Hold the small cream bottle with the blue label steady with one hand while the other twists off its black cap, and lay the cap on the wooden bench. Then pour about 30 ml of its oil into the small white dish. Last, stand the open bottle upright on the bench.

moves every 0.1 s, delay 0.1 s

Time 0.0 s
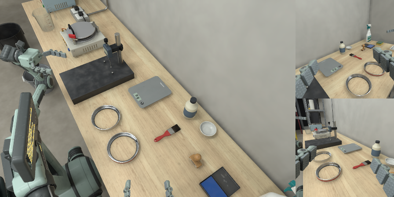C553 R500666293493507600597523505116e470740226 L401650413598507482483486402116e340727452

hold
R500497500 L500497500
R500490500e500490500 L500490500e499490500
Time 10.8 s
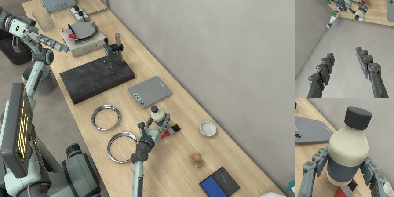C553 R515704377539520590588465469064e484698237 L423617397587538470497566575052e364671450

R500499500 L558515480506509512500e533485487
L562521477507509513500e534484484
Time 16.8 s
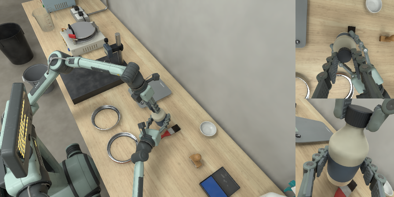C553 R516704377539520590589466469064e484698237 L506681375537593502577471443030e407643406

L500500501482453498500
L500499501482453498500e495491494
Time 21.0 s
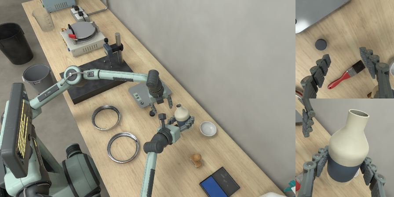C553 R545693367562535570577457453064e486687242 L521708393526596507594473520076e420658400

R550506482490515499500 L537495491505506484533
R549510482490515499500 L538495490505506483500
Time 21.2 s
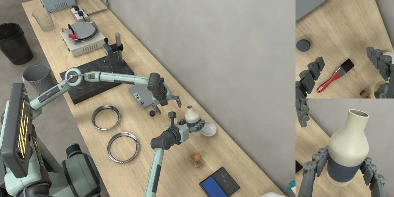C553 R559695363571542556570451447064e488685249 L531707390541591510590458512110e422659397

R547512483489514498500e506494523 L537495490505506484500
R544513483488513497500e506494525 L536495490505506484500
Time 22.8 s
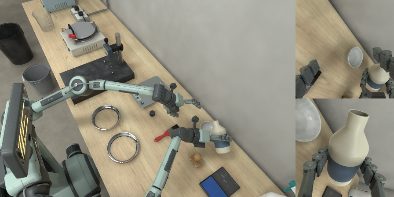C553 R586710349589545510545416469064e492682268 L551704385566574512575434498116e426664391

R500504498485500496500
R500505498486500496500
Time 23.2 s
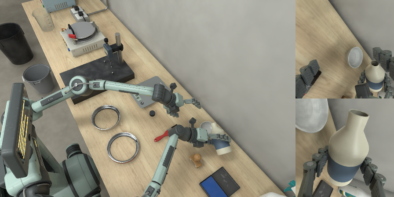C553 R586712348591540502540409486064e492682271 L551704385566574512575434498116e426664391

R500503499489500497500
R500501499494500498500
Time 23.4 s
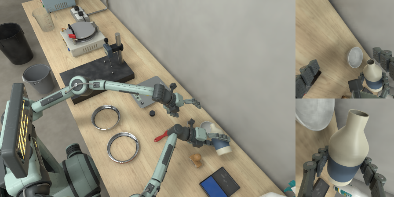C553 R586713348593537498537407495064e492682273 L551704385566574512575434498116e426664391

hold
hold
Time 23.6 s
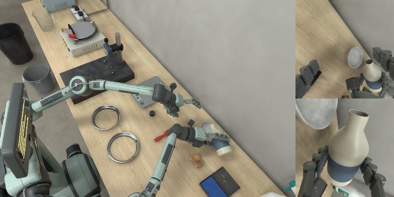C553 R586713348593536497536407498064e492682274 L551704385566574512575434498116e426664391

hold
R500500500497500499500
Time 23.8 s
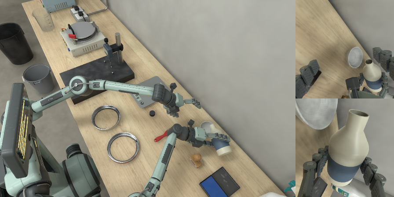C553 R586713348593536497536407498064e492682274 L551704385566574512575434498116e426664391

R500499500494500498500
R500499501495500499500
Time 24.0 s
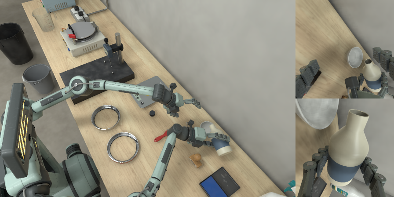C553 R586713348594535495535406503064e492681275 L551704385566574512575434498116e426664391

R500499500
hold
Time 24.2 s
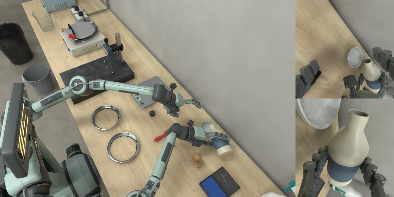C553 R586713348594535494535406504064e492681276 L551704385566574512575434498116e426664391

hold
hold
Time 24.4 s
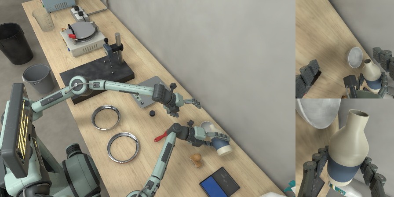C553 R586713348594535494535406504064e492681276 L551704385566574512575434498116e426664391

R499498500497500499500
R499496500494500498500
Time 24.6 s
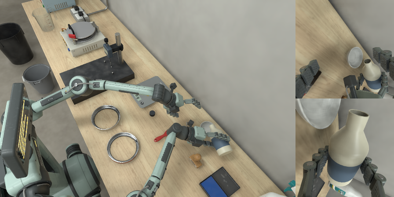C553 R586713348594534494534406506064e492681276 L551704385566574512575434498116e426664391

hold
hold
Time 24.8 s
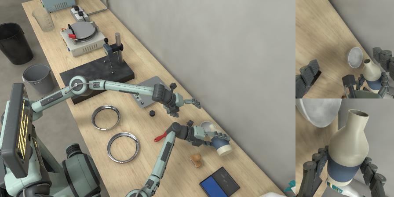C553 R586712348594533493533406509064e492681276 L551704385566574512575434498116e426664391

hold
R500497501496500499500
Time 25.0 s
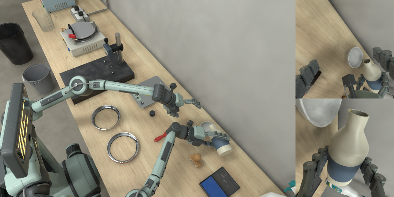C553 R586712348594533493533406509064e492681277 L551704385566574512575434498116e426664391

R500495501494500498500
R499496501496500498500
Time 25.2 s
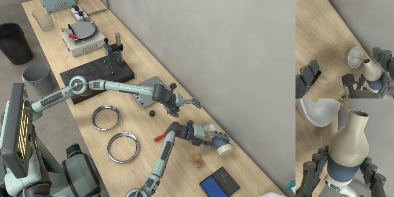C553 R586711349595531491532406514064e492680278 L551704385566574512575434498116e426664391

hold
R500500500
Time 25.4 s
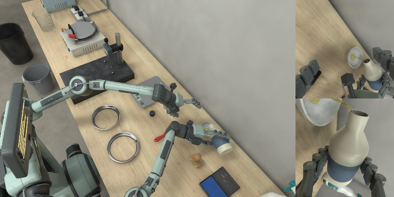C553 R586711349595530491531406515064e492680278 L551704385566574512575434498116e426664391

hold
hold
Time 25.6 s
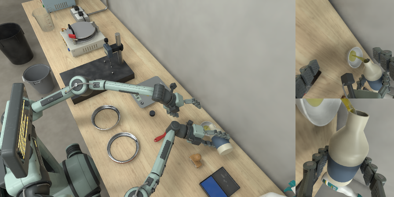C553 R586711349595530491531406515064e492680278 L551704385566574512575434498116e426664391

hold
hold
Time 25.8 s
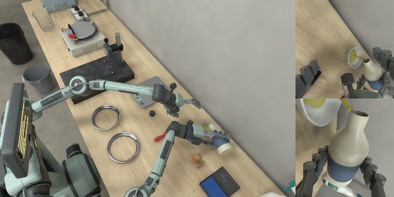C553 R586711349595530491531406515064e492680278 L551704385566574512575434498116e426664391

hold
hold
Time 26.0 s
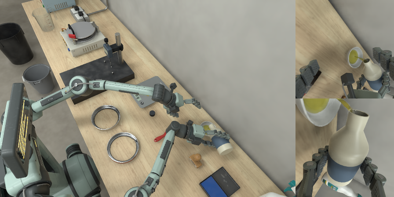C553 R586711349595530491531406515064e492680278 L551704385566574512575434498116e426664391

hold
hold
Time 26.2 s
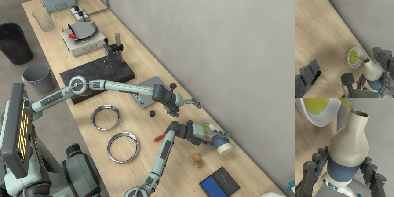C553 R586711349595530491531406515064e492680278 L551704385566574512575434498116e426664391

hold
hold
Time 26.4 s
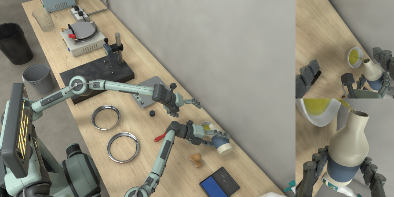C553 R586711349595530491531406515064e492680278 L551704385566574512575434498116e426664391

hold
hold
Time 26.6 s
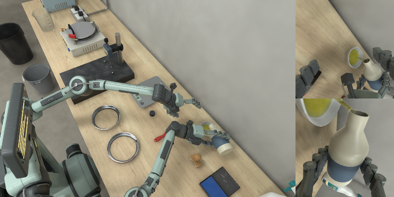C553 R586711349595530491531406515064e492680278 L551704385566574512575434498116e426664391

hold
hold
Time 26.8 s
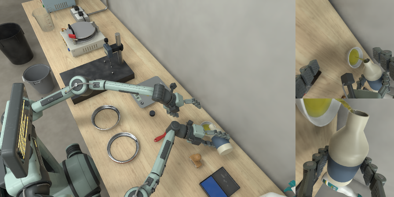C553 R586711349595530491531406515064e492680278 L551704385566574512575434498116e426664391

hold
hold
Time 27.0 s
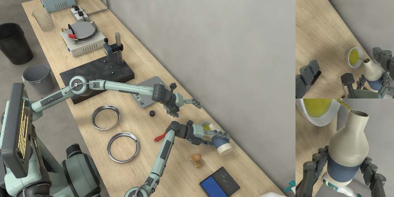C553 R586711349595530491531406515064e492680278 L551704385566574512575434498116e426664391

hold
R500503499507500502500
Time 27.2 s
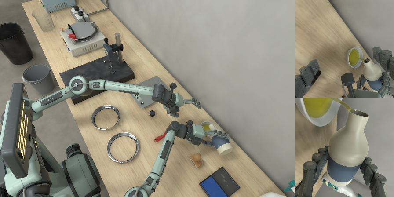C553 R586711349595530491531406515064e492680278 L551704385566574512575434498116e426664391

R500506499515500505500e500500489
R500504499517500505500
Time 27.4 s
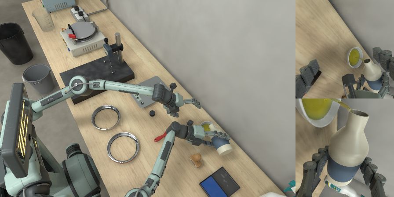C553 R586712348594533493533406508064e492681277 L551704385566574512575434498116e426664391

R500498501517500505500
R500495501517500505500
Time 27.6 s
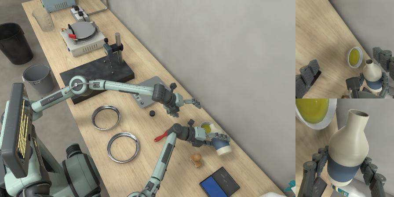C553 R586712348592539499538408492064e492681273 L551704385566574512575434498116e426664392

R499493502517500505500
R499493503517500505500
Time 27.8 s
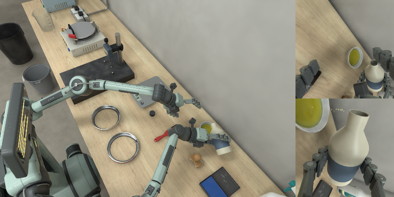C553 R586711349591541503541410483064e492681272 L551704385566574512575434498116e426664392

R498494505517500505500
R498495505517500505500
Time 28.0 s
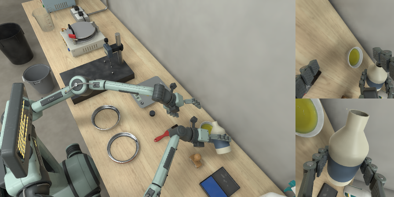C553 R585709350589545510546417468064e492682268 L551704385566574512575434498116e426664392

R498495506517500504500
R499496506517500504500
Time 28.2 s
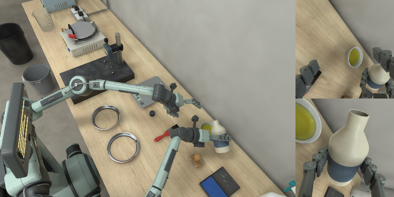C553 R585709351587546515548422460064e492682267 L551704385566574512575434498116e426664392

R500497505517500505500
R501497503517500505500
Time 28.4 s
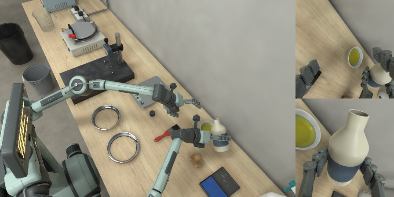C553 R585708352586547521551430450064e491684265 L551704385566574512575434498116e426664392

R504497499517500505500
R507498496517500504500
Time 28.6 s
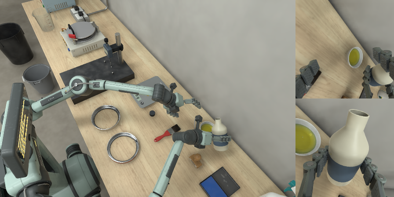C553 R586707353583548529554442439064e491686262 L551704385566574512575434498116e426664392

R510499492517500504500
R514499487517500505500
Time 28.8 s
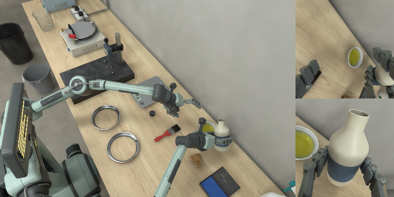C553 R588707351582546535556452432064e491688259 L551704385566574512575434498116e426664392

R517498481517501505500e497505485
R520499477517501504500e496505484
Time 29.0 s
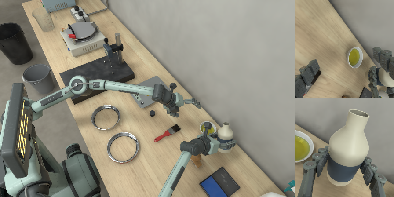C553 R592707347580545540557464426064e490689256 L551704385566574512575434498116e426664392

R522499475517501504500
R523500475516501504500
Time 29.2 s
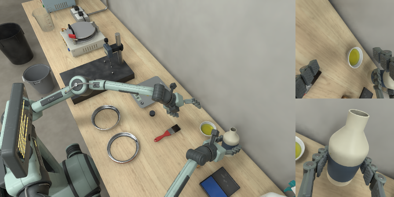C553 R595707343579542544558474423064e490690254 L551704385566574512575434498116e426664392

R522502476516502504500
R519509478515502504500
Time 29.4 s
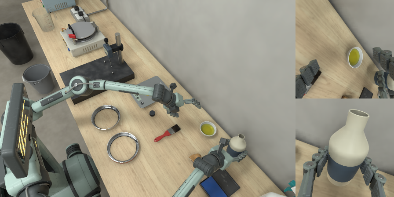C553 R602707336578539550558489419064e489693252 L551704385566574512575434498116e426664391

R516518481512501503500
R510521489507501501500
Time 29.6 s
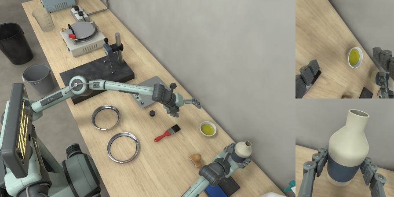C553 R605710333577537552557497418064e489694251 L551704385566574512575434498116e426664391

R503518496
R499510500
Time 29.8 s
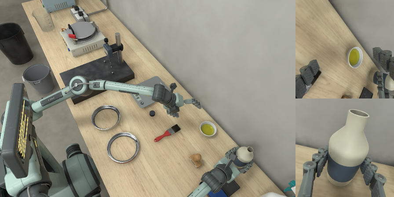C553 R607715331577535553557500418064e489698250 L551704385566574512575434498116e426664391

hold
R500501501500500501500
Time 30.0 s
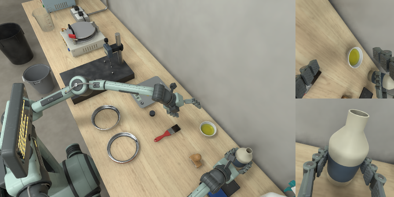C553 R606716331577534553557500418064e489699250 L551704385566574512575434498116e426664391

hold
hold
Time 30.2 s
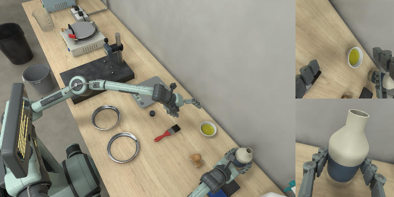C553 R607716331577535553556500417064e489699250 L551704385566574512575434498116e426664391

R500501500500500500530
hold
